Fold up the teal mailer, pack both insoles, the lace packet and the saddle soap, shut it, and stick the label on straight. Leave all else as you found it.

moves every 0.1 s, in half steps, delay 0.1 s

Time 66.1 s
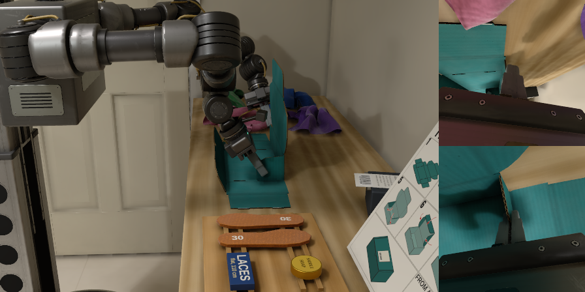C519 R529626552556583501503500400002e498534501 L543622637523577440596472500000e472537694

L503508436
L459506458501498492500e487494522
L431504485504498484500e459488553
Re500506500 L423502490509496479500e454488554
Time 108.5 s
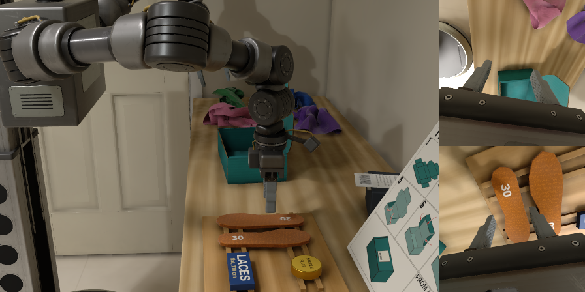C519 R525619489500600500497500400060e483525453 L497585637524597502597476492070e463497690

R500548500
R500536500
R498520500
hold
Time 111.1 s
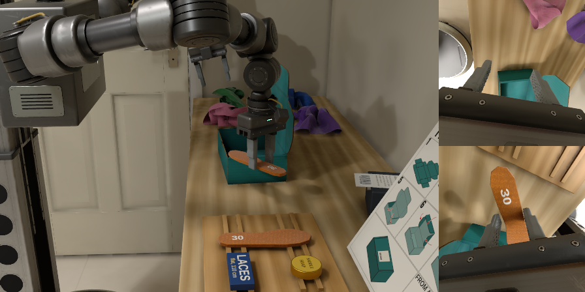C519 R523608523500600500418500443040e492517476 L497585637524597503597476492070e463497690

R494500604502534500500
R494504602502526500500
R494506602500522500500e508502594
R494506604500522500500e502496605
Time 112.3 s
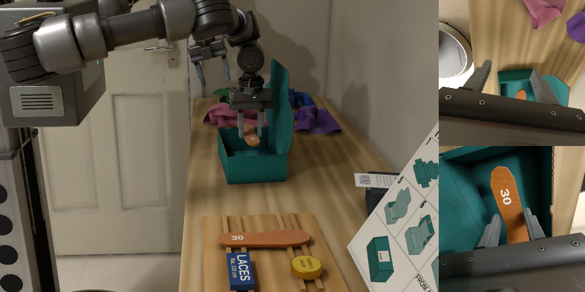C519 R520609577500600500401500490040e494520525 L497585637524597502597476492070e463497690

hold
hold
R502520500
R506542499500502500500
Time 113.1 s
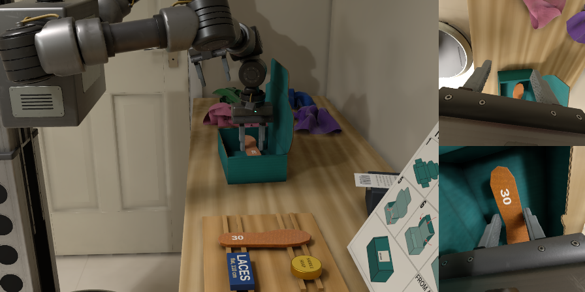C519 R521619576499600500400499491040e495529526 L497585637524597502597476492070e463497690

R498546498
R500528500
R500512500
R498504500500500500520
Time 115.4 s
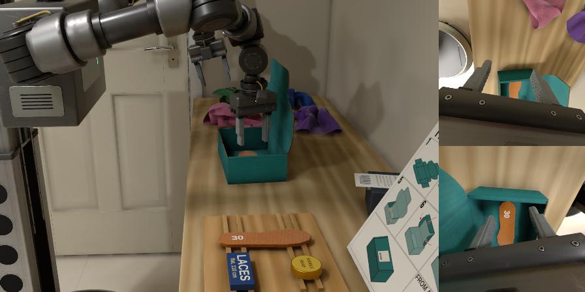C519 R521606552500600500410500457060e495514504 L497585637524597502597476492070e463497690

R496498395500456500500
R496498393500456500500
R496498393500456500500
R494498392498456500500e472482420
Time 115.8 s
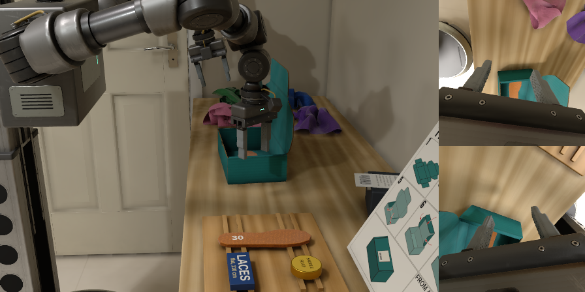C519 R520606530500600500428501430066e492510484 L497585637524597502597476492070e463497690

R496498395498456500500e468482423
R496498395500456500500
R496498393500456502505e465510415
R496498391500454502500
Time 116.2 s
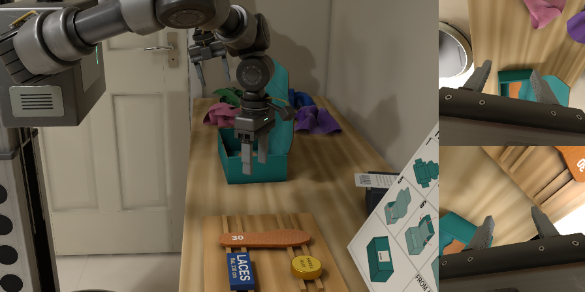C519 R519605508500600500454501411066e485508467 L497585637524597502597476492070e463497690

R496500393500456500500e460514424
R496498393498456500500e455516425
R496500397498456500500
R497510405500458500500
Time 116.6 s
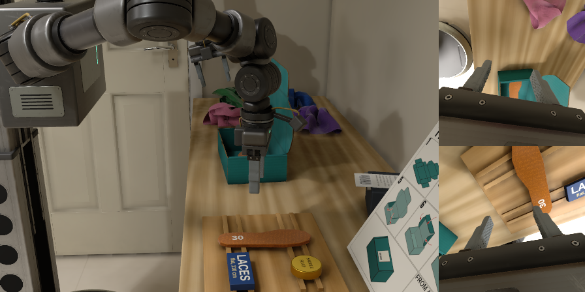C519 R518605485500600500485500401071e477511449 L497585637524597502597476492070e463497690

R497524415500464500500e470530452
R497544445500476500500e486540468
R499552480
R500536498
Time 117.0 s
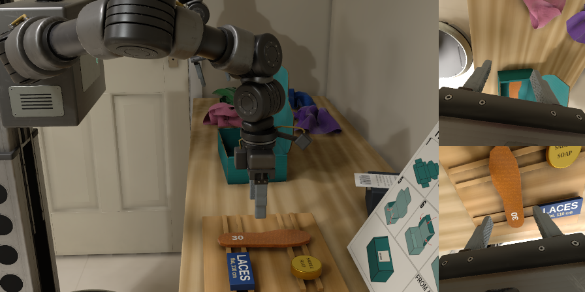C519 R518612470500600501506501400071e471516440 L497585637524597503597476492070e463497690

R502512502
hold
hold
hold
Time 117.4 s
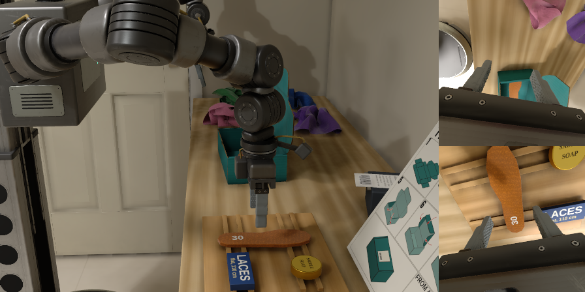C519 R518615470500600500506500400071e472519440 L497585637524597502597476492070e463497690

hold
R500516502
R498534502
R498548502e508538499
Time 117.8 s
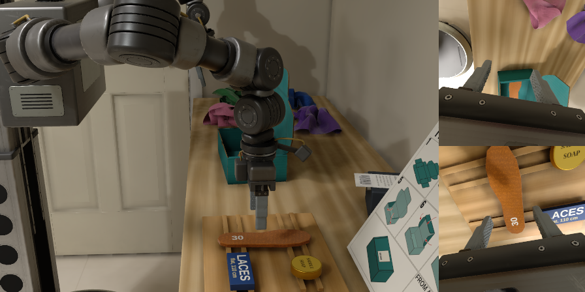C519 R518617470500600500506500400071e472520440 L497585637524597502597476492070e463497690

R500550500e506546497
R498546500
R498536500
R500520500
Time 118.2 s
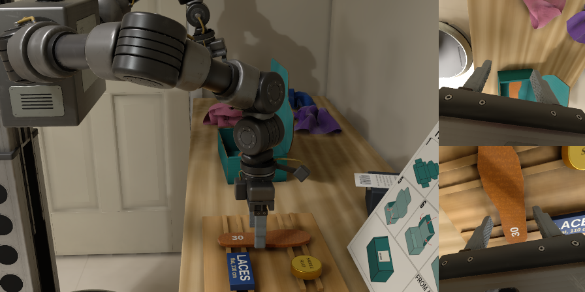C519 R517627470500600500506500400071e473528440 L497585637524597502597476492070e463497690

hold
hold
R498500500500500500465
hold
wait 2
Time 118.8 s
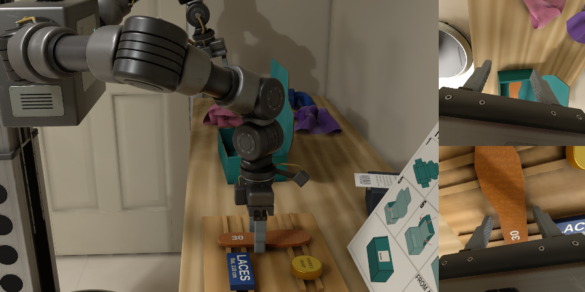C519 R517629470500600500506500400071e474529440 L497585637524597502597476492070e463497690

hold
hold
hold
hold
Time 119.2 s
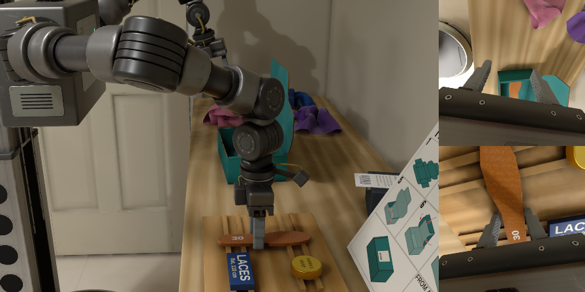C519 R517629470500600500506500400042e474529440 L497585637524597502597476492070e463497690

hold
hold
R500472500500502500495
R501446506500504500500
R502432529500516500500
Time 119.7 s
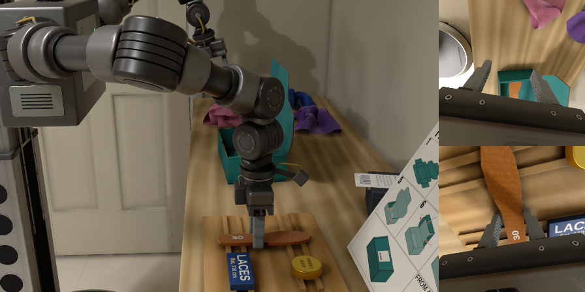C519 R517627470500600500506500400040e473529439 L497585637524597502597476492070e463497690

R503438553498530500500
R507454580498546500500
R509472598500556500500
R510482604500560502500e547488569
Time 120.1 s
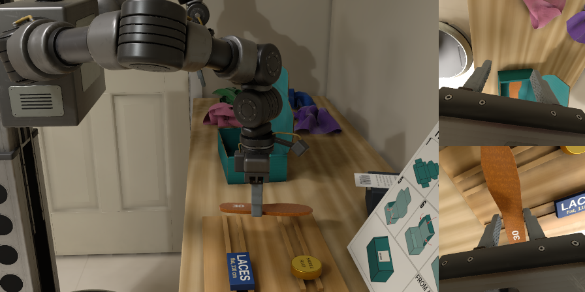C519 R518614480501600500485500401040e476522443 L497585637524597503597476492070e463497690

R510482606502562500500e544474577
R508482606502562500500e540476576
R508480606500562500500e538488576
R508484606500560500500e537486586
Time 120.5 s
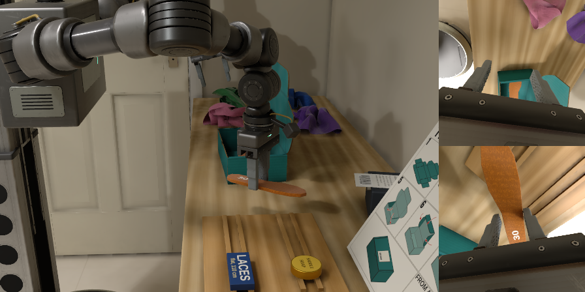C519 R520610502500600500444500417040e485519458 L497585637524597503597476492070e463497690

R508486606500558500500e532482591
R506488608500552500500e528488591
R502492607500542500500
R498498607502534498500
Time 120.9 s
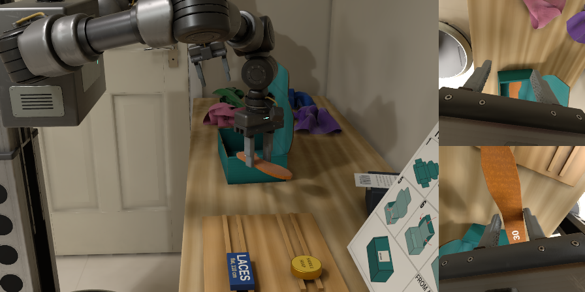C519 R522607525500600499416499446040e492516477 L497585637524597503597476492070e463497690

R496502606502528500500e514494593
R496504604500522500500e509490600
R494502606500520500500e507502602
R492504608500520500500e503514597
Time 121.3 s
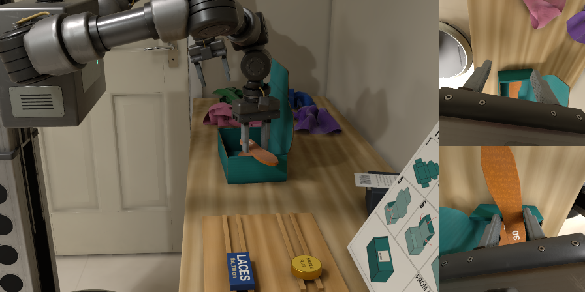C519 R522608547500600500406500466040e495516497 L497585637524597503597476492070e463497690

R494504606500520498500e497514594
R494506604500520498500
R494506604500520500500
R494504590500516500500
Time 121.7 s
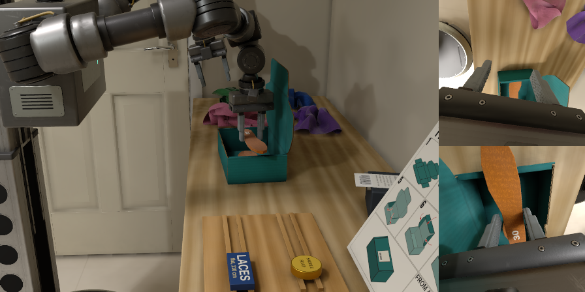C519 R520609570500600500402500480040e495519518 L497585637524597503597476492070e463497690

R495502568502512498500
R497502538502508498500
hold
hold
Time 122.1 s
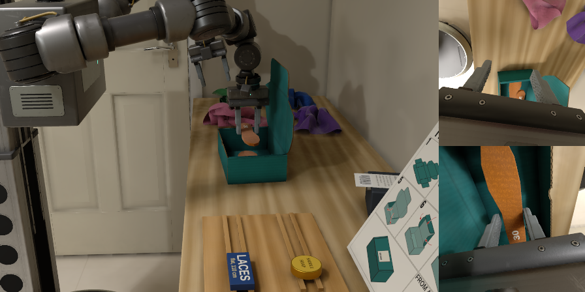C519 R519609585500600500401500490040e492522533 L497585638524597502597476492070e463497690

hold
R500528500
R500556500
R500576498
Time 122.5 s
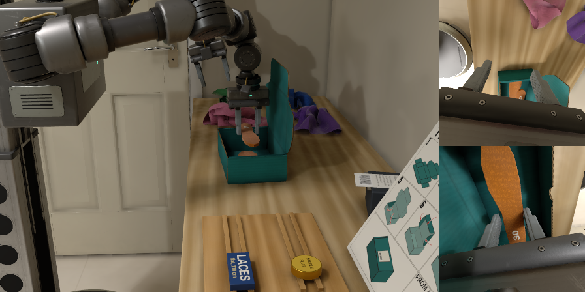C519 R519611585500600500401500490040e492523533 L497585637524597502597476492070e463497690

R500580498
R500564500500500500500
R498542500
R500518500
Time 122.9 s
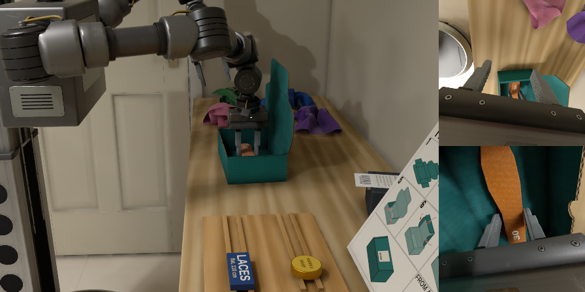C519 R519627585500600500401500490040e493534534 L497585637524597502597476492070e463497690

R500506500500500500520
R500500498
hold
hold
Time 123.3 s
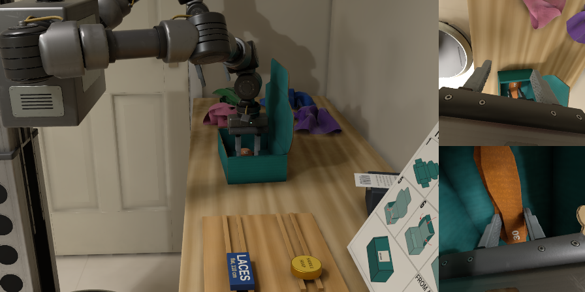C519 R519629585500600500401500490040e493536535 L497585637524597502597476492070e463497690

hold
hold
hold
hold
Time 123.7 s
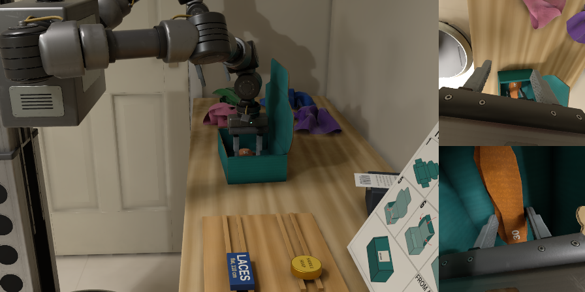C519 R519629585500600500401500490058e493536535 L497585637524597502597476492070e463497690

hold
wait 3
R500474500e500474498
R500444500
R500416500
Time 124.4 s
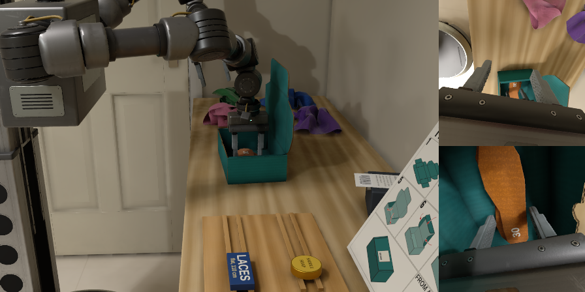C519 R519626585500600500401500490060e493535535 L497585637524597502597476492070e463497690

R497406494
R496416467
R495444435e508438428
R494472408500502500500e510450409
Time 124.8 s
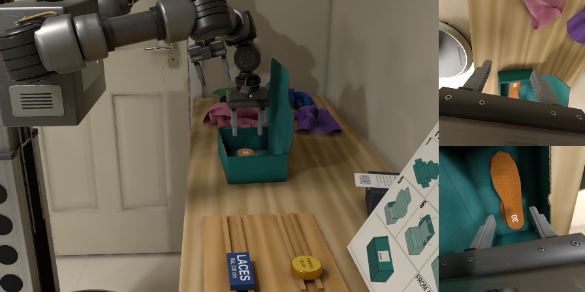C519 R519608581500600500401500490060e493522530 L497585638524597502597476492070e463497690

R492488396e512472399
R490498392e508484392
R492498394500502502500
R492498392
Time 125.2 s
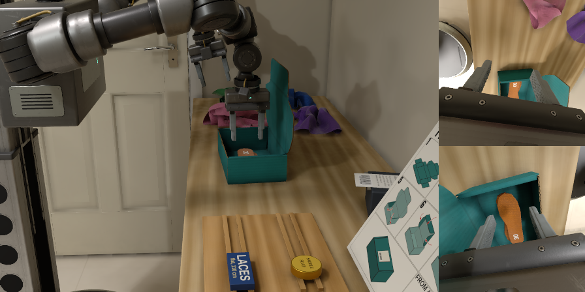C519 R517606559500600500400500491060e495514509 L497585637524597502597476492070e463497690

R492498394500502500500
R492498394
R490498392
R490498392e474492408
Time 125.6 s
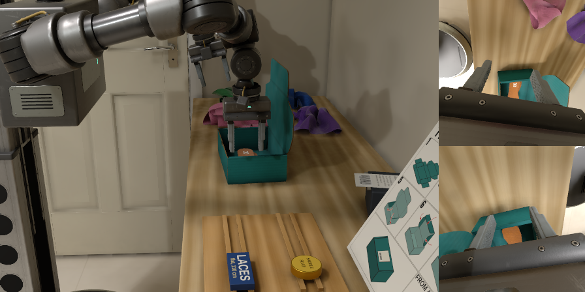C519 R515605536501600500400501492060e494513487 L497585637524597502597476492070e463497690

R492500396500502502500e471492415
R492498394
R492498394500502500500
R490498392498502500500
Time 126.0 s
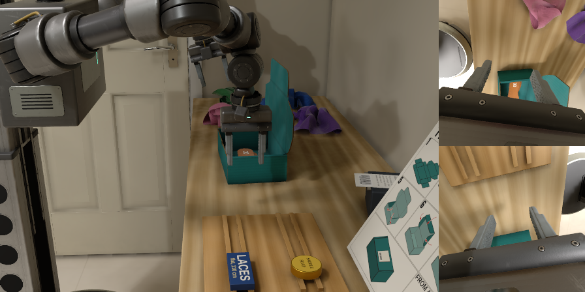C519 R514605514500600501400500493060e487512467 L497585637524597502597476492070e463497690

R492498392
R492498394500502500500
R492498394e447500428
R492498394
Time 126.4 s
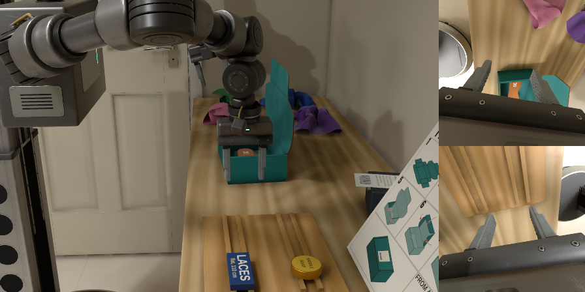C519 R512605491500600501400500495060e477513449 L497585637524597502597476492070e463497690

R492496394498502500500
R490498394
R492498392
R492500394500502500500e450506455
